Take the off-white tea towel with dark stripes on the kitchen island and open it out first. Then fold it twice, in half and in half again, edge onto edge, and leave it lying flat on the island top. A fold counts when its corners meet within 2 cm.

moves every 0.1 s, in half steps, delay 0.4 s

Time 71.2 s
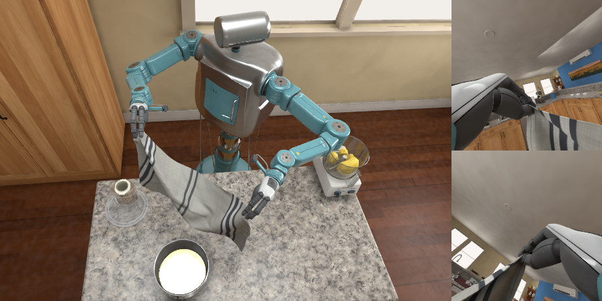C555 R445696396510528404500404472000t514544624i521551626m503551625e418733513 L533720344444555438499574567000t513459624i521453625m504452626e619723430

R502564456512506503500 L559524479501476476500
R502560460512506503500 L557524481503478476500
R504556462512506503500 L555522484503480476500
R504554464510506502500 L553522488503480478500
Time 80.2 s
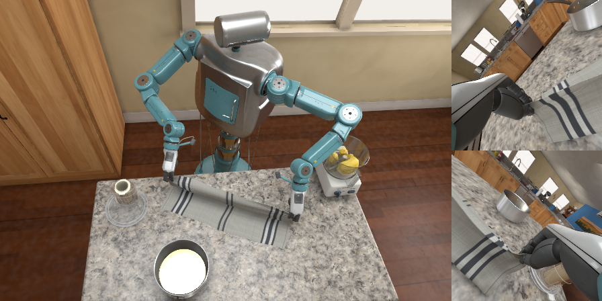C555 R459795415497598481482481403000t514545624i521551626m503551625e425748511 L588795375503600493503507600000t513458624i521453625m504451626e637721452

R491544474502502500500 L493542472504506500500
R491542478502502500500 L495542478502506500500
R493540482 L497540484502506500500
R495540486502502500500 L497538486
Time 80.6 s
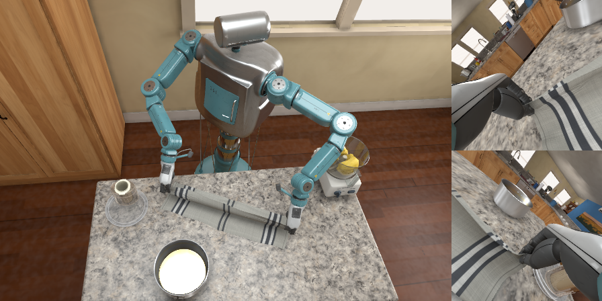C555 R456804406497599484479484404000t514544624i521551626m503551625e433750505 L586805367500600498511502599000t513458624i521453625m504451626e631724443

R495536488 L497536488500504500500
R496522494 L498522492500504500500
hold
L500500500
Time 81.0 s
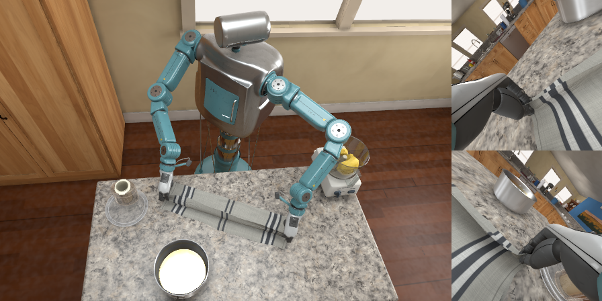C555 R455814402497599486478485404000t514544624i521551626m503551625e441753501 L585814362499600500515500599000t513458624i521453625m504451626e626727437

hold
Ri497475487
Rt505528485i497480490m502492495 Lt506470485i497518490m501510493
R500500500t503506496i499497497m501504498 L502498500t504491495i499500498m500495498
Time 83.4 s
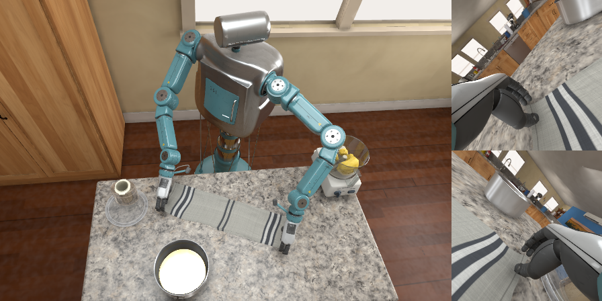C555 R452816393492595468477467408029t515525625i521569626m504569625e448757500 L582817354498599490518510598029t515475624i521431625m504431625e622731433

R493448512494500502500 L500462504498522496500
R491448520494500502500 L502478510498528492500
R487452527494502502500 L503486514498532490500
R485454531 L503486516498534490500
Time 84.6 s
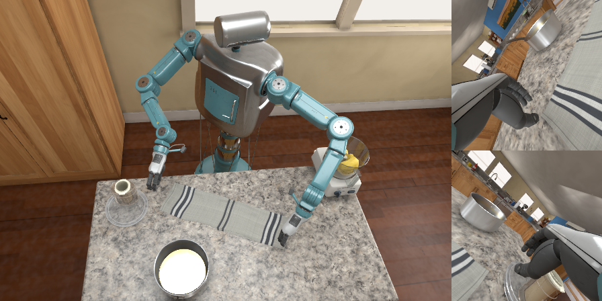C555 R444788405487588454477452415029t515525625i521569626m504569625e425753513 L583802357503599483567510574029t515475624i521431625m504431625e628726439

R472460549496504500500 L505496514502534494500
R470464549496504500500e468480547 L505496512506534498500
R468468551496504502500 L503498512508534500500
R466470551498506502500 L503500512510534500500
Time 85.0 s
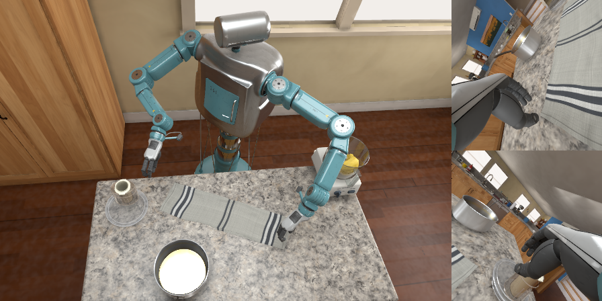C555 R439779416485586451476449418029t515525625i521569626m504569625e416751523 L584800360505598481584506554029t515475624i521431625m504431625e629725440

R466472551498508502500 L505502512510534500500
R464472550498508502500 L506502510510534500500
R464474552498508500500 L506504510510534500500
R462474552496508500500e480480555 L504504510508534500500
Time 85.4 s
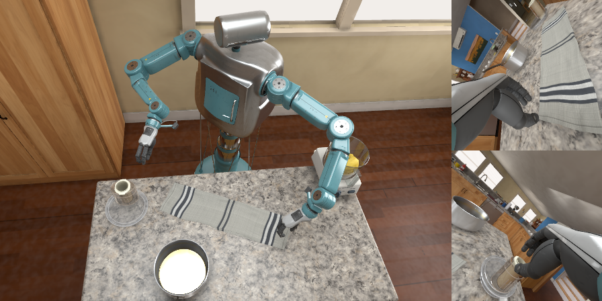C555 R432771426483584449473446420029t515525625i521569626m504569625e410748533 L584800363502599484595503532029t515475624i521431625m504431625e628725439

R462474550496506502500 L504504510508534500500
R462474550498506502500 L504504510510534498500e461508468
R462474550498508502500 L504506510510534498500e457508468
R464474550498508502500 L504504510508534500500e455510466
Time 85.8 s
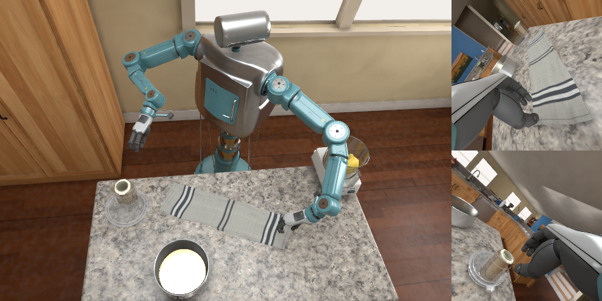C555 R424765438479583448469444423029t515525625i521569626m504569625e405745543 L585800366498600491600503508029t515475624i521431625m504431625e623727434

R474482537 L504504508506524500500e467510477
R489492516498502500500 L502500504504510500500e484506491
R498500502
hold
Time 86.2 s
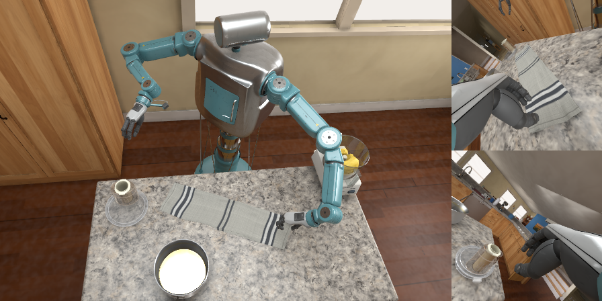C555 R416760448476581447466442426029t515525625i521569626m504569625e402741556 L586801369497600498598503483029t515475624i521431625m504431625e616729428

hold
R500500500 L500520500500504500500
L502548498498512498500
L502560496498514498500
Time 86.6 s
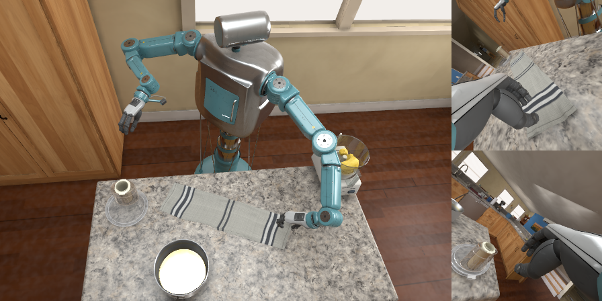C555 R414758452475581447465441427029t515525625i521569626m504569625e401739561 L586801369496600501597504475029t515475624i521431625m504431625e611731425

L502552496500512500500
L504544498500510500500
L502534502498508498500e426560489
L500520502e456532496
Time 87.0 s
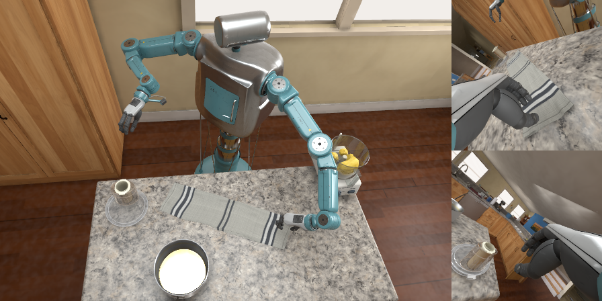C555 R414758452475581447465441427029t515525625i521569626m504569625e401739561 L587808369497600501595503470029t515475624i521431625m504431625e608734423

Le484512497
hold
hold
hold
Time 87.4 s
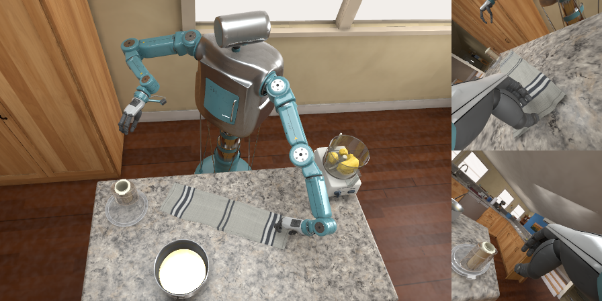C555 R414758452475581447465441427029t515525625i521569626m504569625e401739561 L587816369497600501593503464029t515475624i521431625m504431625e593746420

L502502498498492502500e558470511
L502502502496484504500
L502500506494482506500
L500504502494488504500
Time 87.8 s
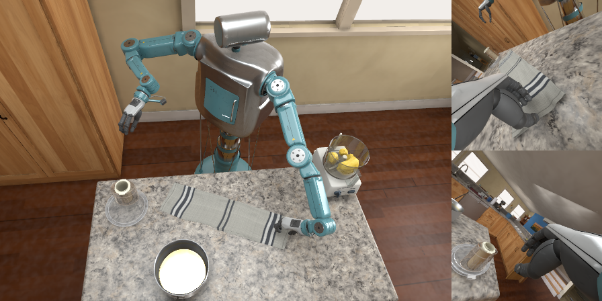C555 R414758452475581447465441427029t515525625i521569626m504569625e401739561 L587816369497600500593503464029t515475624i521431625m504431625e591747419

L498510500
L498516500
L500518500
L502512500
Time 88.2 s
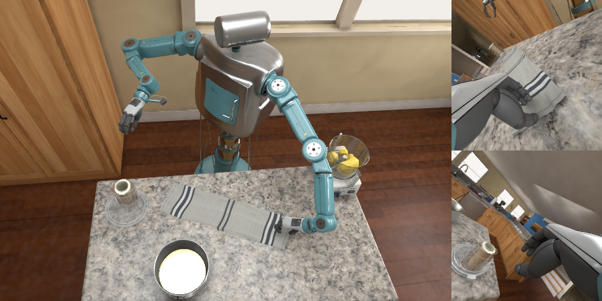C555 R414758452475581447465441427029t515525625i521569626m504569625e401739561 L587817369495600497596504473029t515475624i521431625m504431625e605740423

Lt500501500i500499500
Lt500497500i500503500m500502500
Lt501491498i500506499m500503499
Lt501487497i500509498m500505499
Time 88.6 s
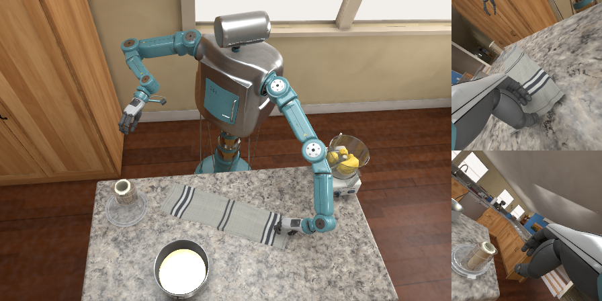C555 R414758452475581447465441427029t515525625i521569626m504569625e401739561 L587819369495600496596504474028t515474624i521431625m504431625e605741423

Lt501489498
Lt500497500i500502500m500502500
Lt499503501
Li500499501
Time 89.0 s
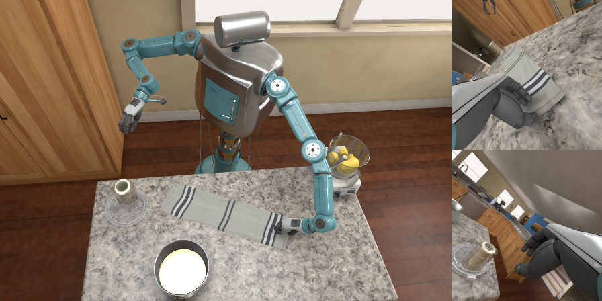C555 R414758452475581447465441427029t515525625i521569626m504569625e401739561 L587819369495600496596503474021t515470623i521434625m504433625e605742423

Lt499504501i500498501
Lt500504502
Lt500498500i500502500m500502500
Lt501486495i500510497m500506498
Lt503473488i499518493m500511496
Lt504473487i499518492m500511496
Lt503479490i499517493
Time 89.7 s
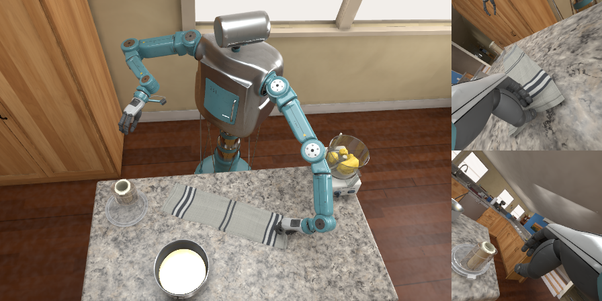C555 R414758452475581447465441427029t515525625i521569626m504569625e401739561 L587820369495600496596504474014t516466623i521438624m504436624e604742423

Lt504479489
Lt504478489i500519492m500506498
Lt504477489i501520492m500507498
Lt505477488i502521491
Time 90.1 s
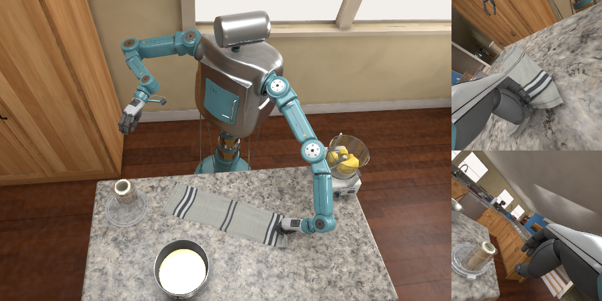C555 R414758452475581447465441427029t515525625i521569626m504569625e401739561 L587820369495600496596504474000t515456620i520442623m504444622e604742423

Lt505476488m501508497
Lt503476487i498522490
Lm501507497
Lt503475487i498523490
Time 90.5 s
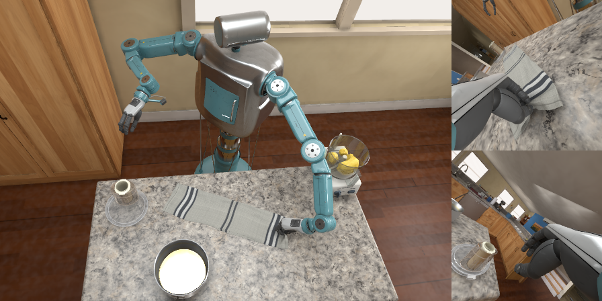C555 R414758452475581447465441427029t515525625i521569626m504569625e401739561 L587820369495600496596504474000t516455620i520442624m504445623e604742423

hold
Lm500507497
Lt502474486i497524489m500508497
hold
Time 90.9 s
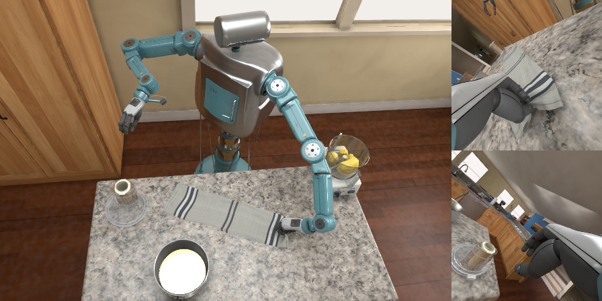C555 R414758452475581447465441427029t515525625i521569626m504569625e401739561 L587819369495600496596504474000t516455621i519442624m504447623e604742423

Lt502473485m501507497
hold
hold
hold
hold
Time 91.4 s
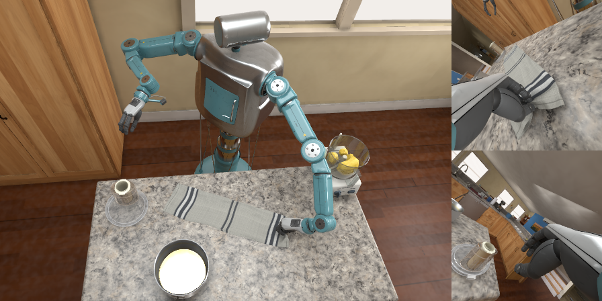C555 R414758452475581447465441427029t515525625i521569626m504569625e401739561 L587819369495600496596504474000t517455621i522442625m504449623e604742423

L500500500
L498486502
L494470502i497525488e531480513
L486454505
L478448507m500507496
L472446509t502472485
L468446509498500502500
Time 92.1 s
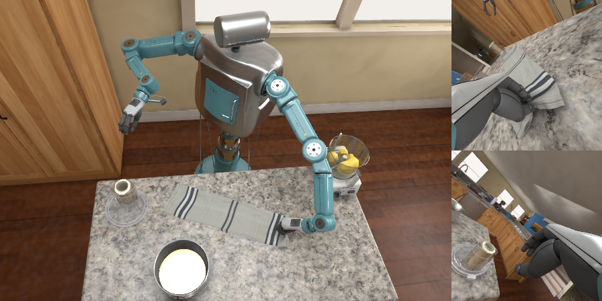C555 R414758452475581447465441427029t515525625i521569626m504569625e401739561 L587818369495600496596504474000t518455622i522442625m505449623e606740424

L463444512
L467450511m501508496
L482472505500500500500t502472484
hold
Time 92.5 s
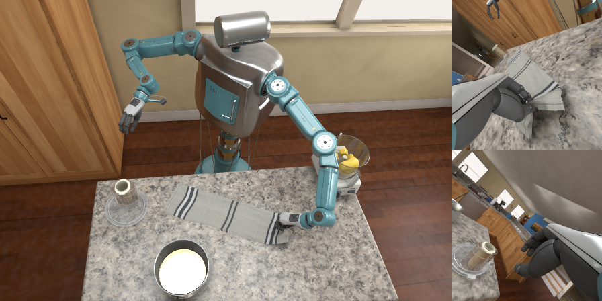C555 R414758452475581447465441427029t515525625i521569626m504569625e401739561 L582808371495600496596503474000t518455622i523442625m504449623e614734427

hold
hold
L500500502
hold
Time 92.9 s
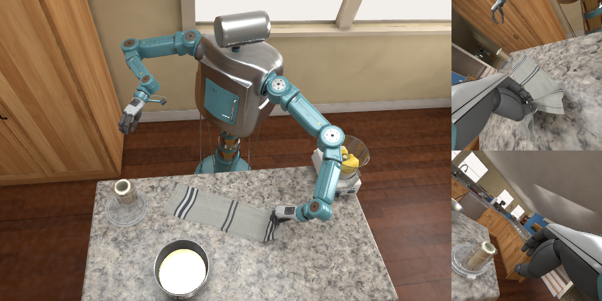C555 R414758452475581447465441427029t515525625i521569626m504569625e401739561 L576798373495600495596503474000t518455622i523442626m505449623e618730430

hold
L470474509498500500500
L437446517496502500500
L423432521494502498500
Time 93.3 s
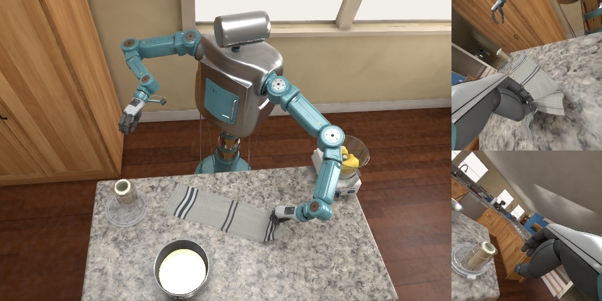C555 R414758452475581447465441427029t515525625i521569626m504569625e401739561 L576798373495600495596504473000t518455622i523442626m505448623e618730430

L423434523496502498500
L423438523496502500500
L423442523496504500500
L419450524496504496500
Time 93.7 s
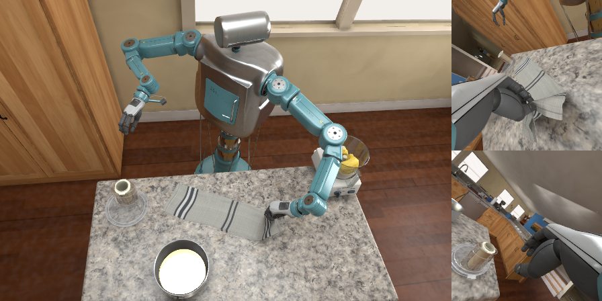C555 R414758452475581447465441427029t515525625i521569626m504569625e401739561 L568791375495600493596503473000t518455622i523442626m505448623e620728431

L413458526494504494500
L409470528494502492500e463492472
L405480528492502490500e453488468
L403490530493504488500
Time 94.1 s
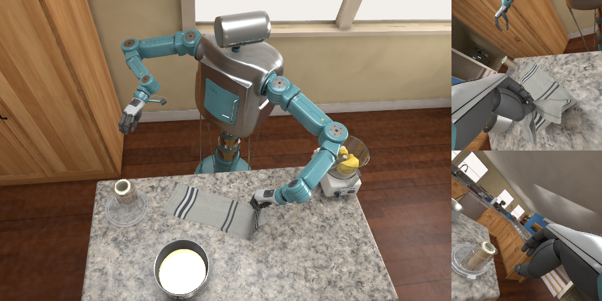C555 R414758452475581447465441427029t515525625i521569626m504569625e401739561 L552778380497599490596500471000t518455622i523442626m505448623e619726430

L403496530493504488500
L405504530493504488500
L407514530491504488500
L411524528491502486500
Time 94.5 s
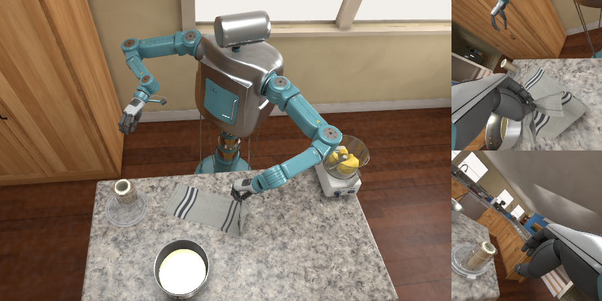C555 R414758452475581447465441427029t515525625i521569626m504569625e401739561 L532773385504599485595492469000t518455622i523442626m505449623e611724424

L415530526493502484500
L419538524495502484500e409500482
L423546525495502484500
L425548523493502486500
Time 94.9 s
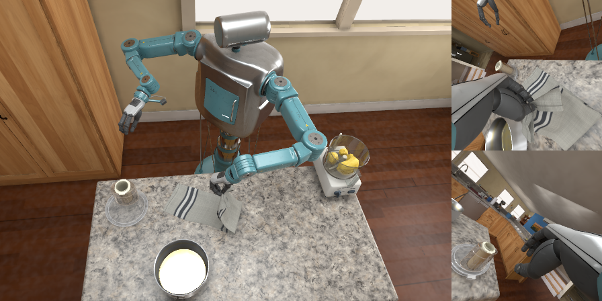C555 R414758452475581447465441427029t515525625i521569626m504569625e401739561 L512774391513597479592480467000t518455622i523442626m505449623e596724417

L427548523493504486500
L433548521495504484500
L439548519495502486500
L445550518493500486500
